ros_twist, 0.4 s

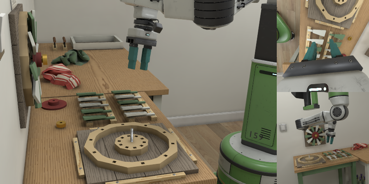R 617 -246 196, 23 3 -97, 96 -19 22, 44. Base. Camera 1448 435 483, -73 -60 -33, -64 77 2

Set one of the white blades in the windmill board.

twist: {linear: {x: 0.019, y: 0.021, z: -0.122}, angular: {x: -0.40, y: -0.23, z: 1.61}}
gripper: {position: 0.044}
cmd_vel: {linear: {x: 0.000, y: 0.000}, angular: {z: 0.000}}
